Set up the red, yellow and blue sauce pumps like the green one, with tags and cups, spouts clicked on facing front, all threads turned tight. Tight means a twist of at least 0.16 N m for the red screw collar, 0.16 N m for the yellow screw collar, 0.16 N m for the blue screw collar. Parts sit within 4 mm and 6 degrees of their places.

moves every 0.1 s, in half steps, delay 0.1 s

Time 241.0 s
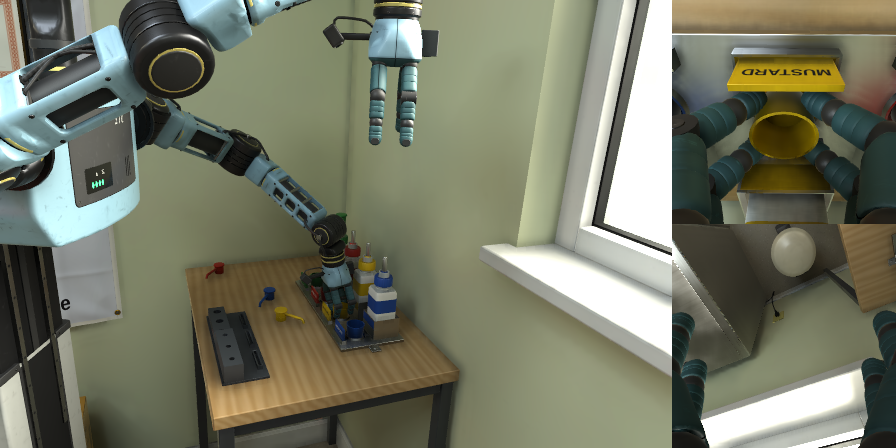C518 R518520417500600500508500600112t519434631i519566631m481566631r481434631e449497403 L508652542517598506466500594021t519519630i519481630m481481631r481519630e439556563

Lt500503500i500497500m500497500r500503500
Lt500505500i500495500m500495500r500505500
Lt500508500i500493500m500492500r500507500
hold
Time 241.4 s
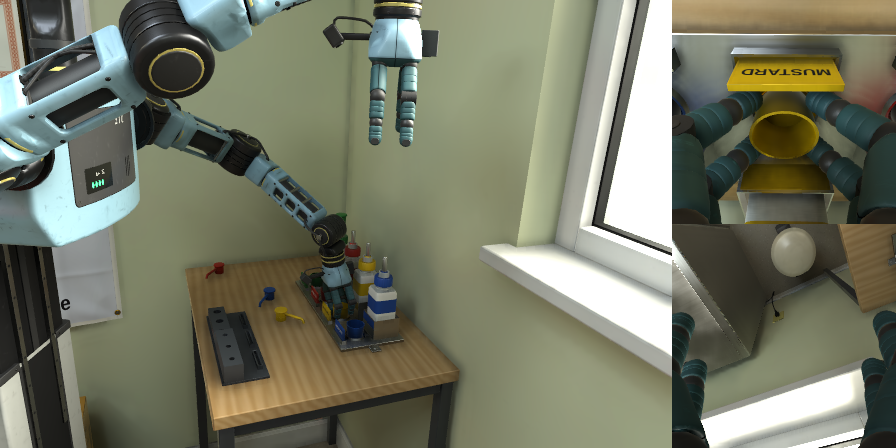C518 R518520417500600500508500600112t519434631i519566631m481566631r481434631e449497403 L508652542517598506466500594031t519524630i519476630m481477631r481524630e439556563

Lt500504501i500496501r500504501
L498496499
L498478499
L495456502500506500500t500502500i500497500m500498500r500503500
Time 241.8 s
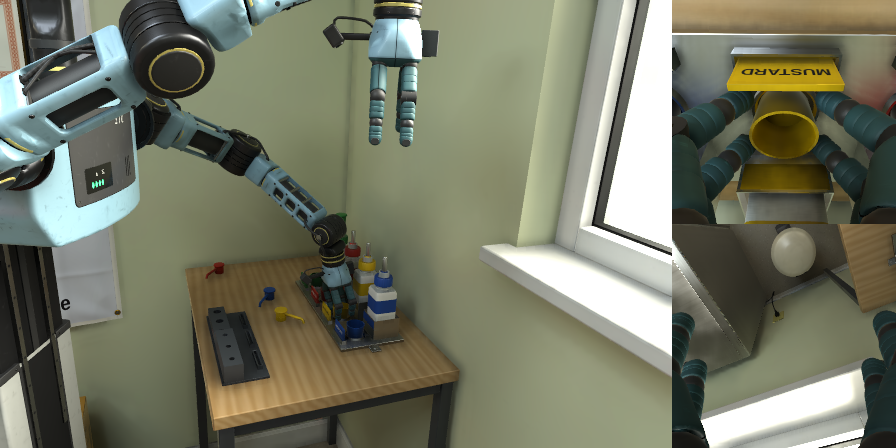C518 R518520417500600500508500600112t519434631i519566631m481566631r481434631e449497403 L508652542517598506466500594039t519528631i519472631m481472631r481528631e439556563

L479434514501534498500
L457426530502568496500r500502500
L432434548500602496500
L415448564498624495500
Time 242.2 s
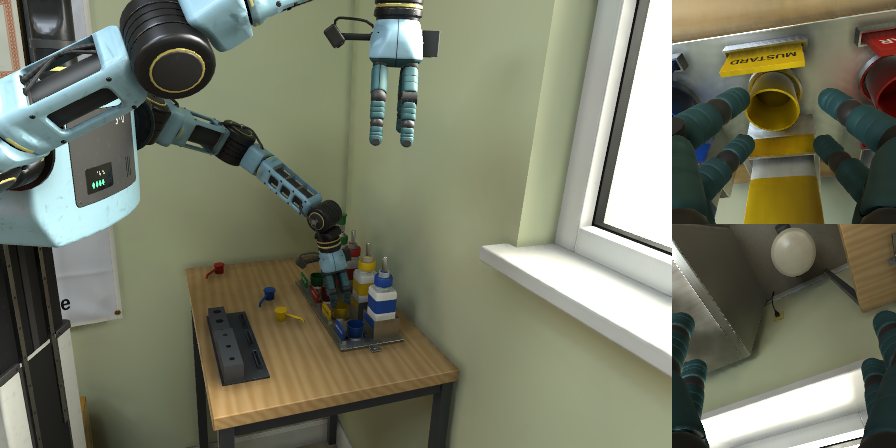C518 R518520417500600500508500600112t519434631i519566631m481566631r481434631e449497403 L503641546520598501495500600043t519530631i519470631m481471631r481530631e431549571

L405460572498636495500
L405466574497640494500
L405466574495640493500
L406466575494640495500
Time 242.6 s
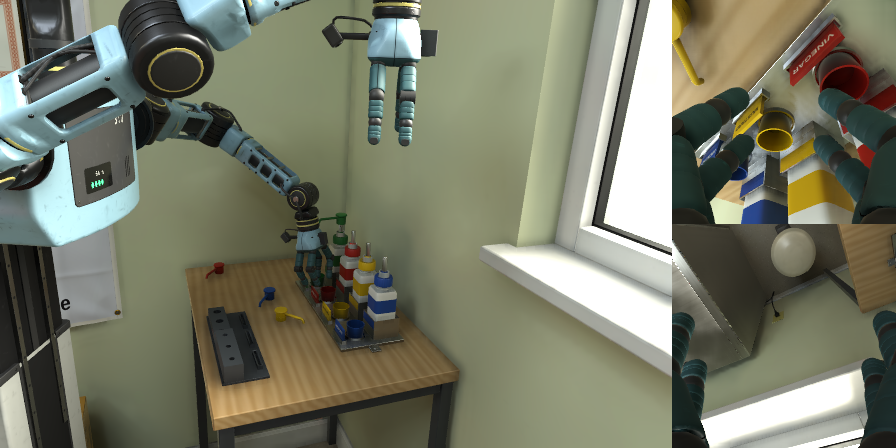C518 R518520417500600500508500600112t519434631i519566631m481566631r481434631e449497403 L488635558517597485566500575044t519530631i519470631m481470631r481530631e416539580

L406464575493640496500
L406464575492640498500
L405466572491640500500
L405466572490640502500
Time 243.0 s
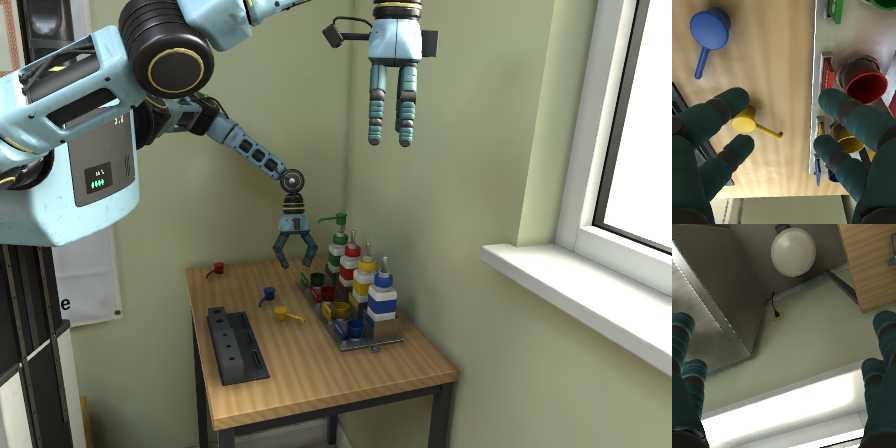C518 R518520417500600500508500600112t519434631i519566631m481566631r481434631e449497403 L473630570502596473600500506044t519530631i519470631m481470631r481530631e408534582

L406466571492640503500
L406466571493640505500
L405466570495640506500
L405466570496640507500e474486502
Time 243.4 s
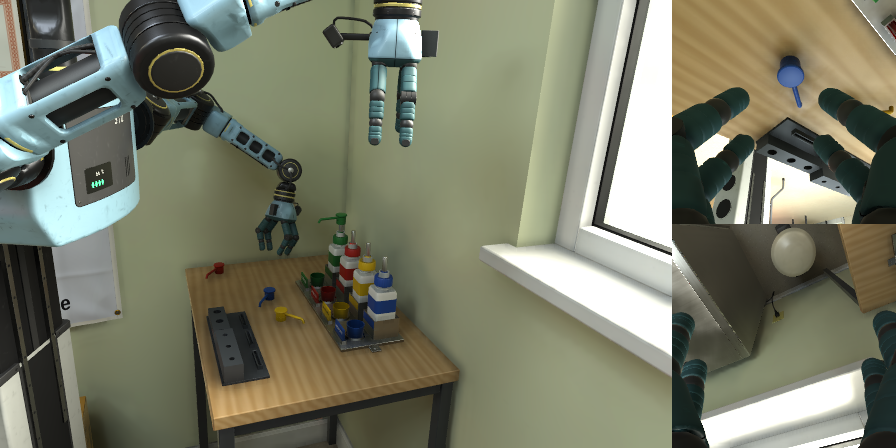C518 R518520417500600500508500600112t519434631i519566631m481566631r481434631e449497403 L457625582480595477575500433044t519530631i519470631m481470631r481530631e405531582

Re501502503 L405466570496640507500
L405466570497640510500
L403466569499640511500
L401464568502640510500e431454493
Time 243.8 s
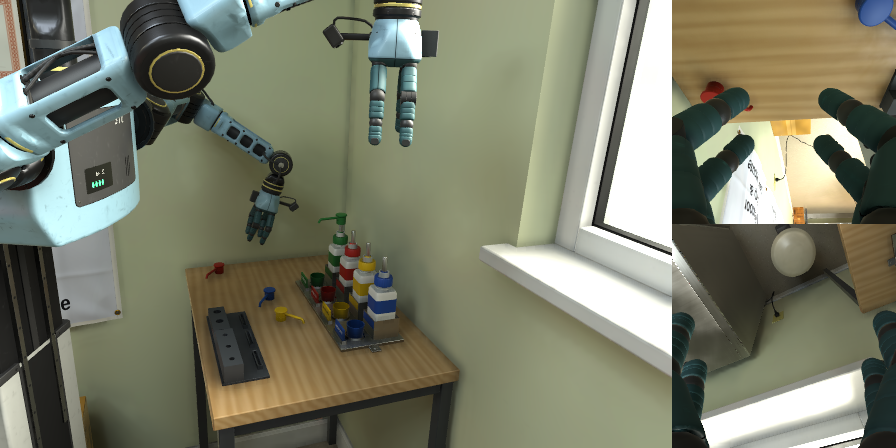C518 R518520417500600500508500600112t519434631i519566631m481566631r481434631e449497403 L442619594466594498505500400044t519530631i519470631m481470631r481530631e397526582

L401464568503640508500
L401466568504640509500
L401466568505640507500
L402466566505636507500e410416453
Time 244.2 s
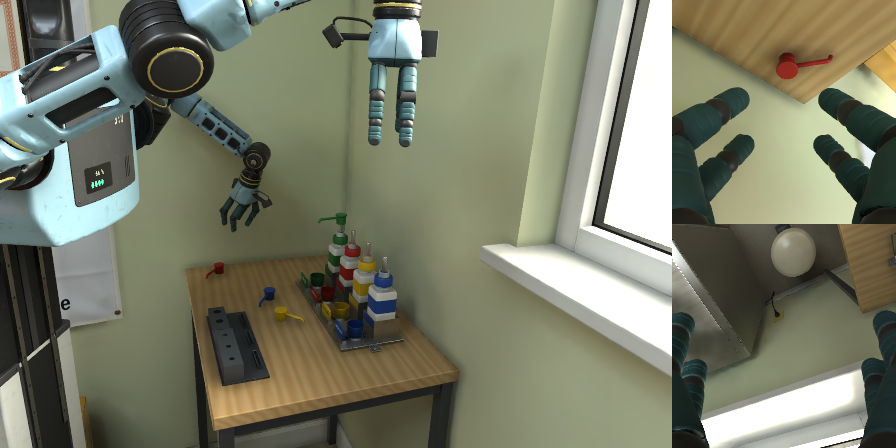C518 R518520417500600500508500600112t519434631i519566631m481566631r481434631e449497403 L426614606472592527432501426044t519530631i519470631m481470631r481530631e383515579

L413468558506622505500e417424447
Re501502503 L428474546505602503500e442434451
L451482529504566502500e470452466
L475490514502534501500
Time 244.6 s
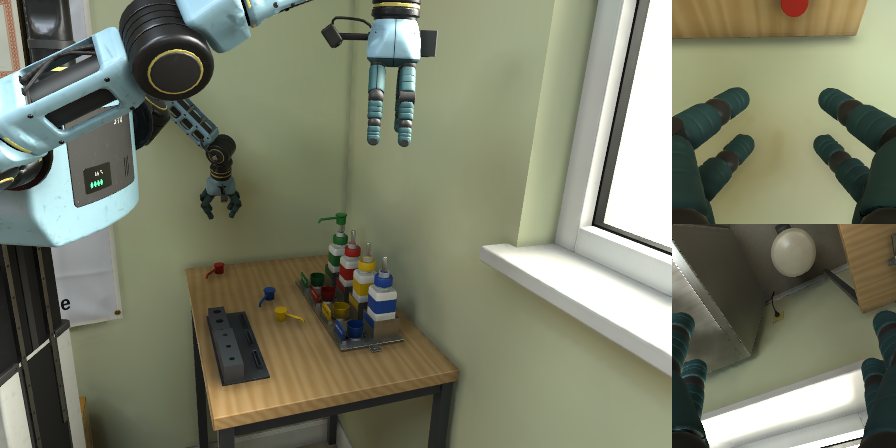C518 R517520417500600500508500600112t519434631i519566631m481566631r481434631e449498404 L414610615491591541402500479044t519530631i519470631m481470631r481530631e372503571

hold
hold
hold
hold
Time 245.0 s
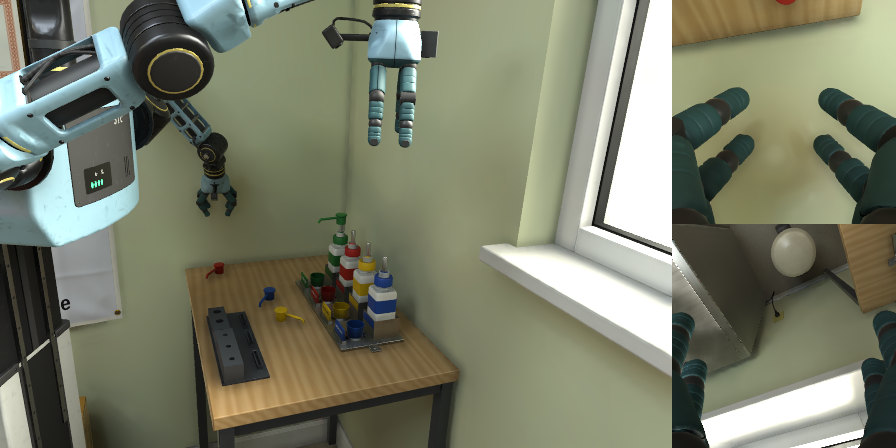C518 R518521417500600500508500600112t519434631i519566631m481566631r481434631e449498404 L413609616493591542401500484044t519530631i519470631m481470631r481530631e372501570

R495502497e500502500 L497500496
R495512497e500512500 L497510496e502514501
R495528497e500528500 L499526497e502530501
R496544498e500544500 L498544499e502546501
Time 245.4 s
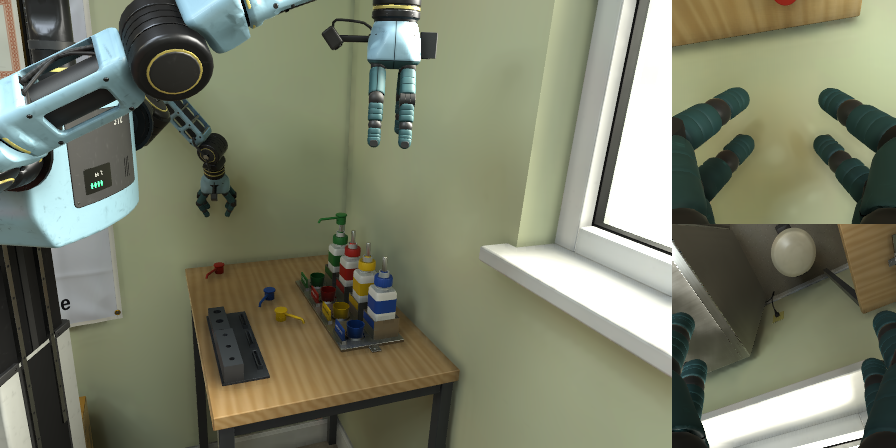C518 R517522417500600500508500600112t519434631i519566631m481566631r481434631e449499404 L413611616493591542401500484044t519530631i519470631m481470631r481530631e372503570

R496558498e494538481 L498558499e504558505
R495564497e492534473 L498564499e506560505
R495564497e492538476 L497562496e506562505
R494560495e496546486 L496558498e503558504
